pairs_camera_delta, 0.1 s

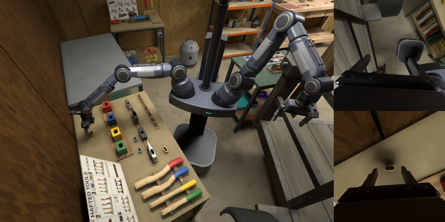R -562 123 1152, -27 66 70, -9 -74 67, 67. L 596 50 797, 1 67 75, -95 -23 21, 110. Base. Camera 1746, -1 -67 -74

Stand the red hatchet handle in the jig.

R: position x=+1 y=+12 z=+14 rotation rx=+0.2 ry=+0.0 rz=+0.6 | L: position x=+0 y=+0 z=+0 rotation rx=+0.0 ry=+0.0 rz=+0.0 | base forward=+0 left=+0 turn_left=+0.0
